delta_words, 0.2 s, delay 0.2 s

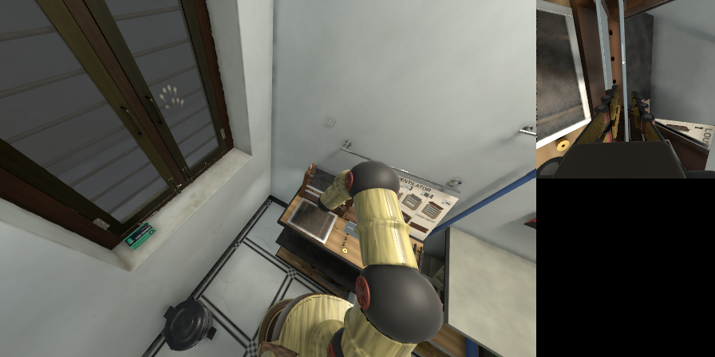R 377 906 602, 39 71 59, 39 -71 59, 20. Base. Camera 1052, 0 77 64, 100 0 0

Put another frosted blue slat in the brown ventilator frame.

R left 9 up 39 near 57 tipnear 2 tipleft 2 B500500500
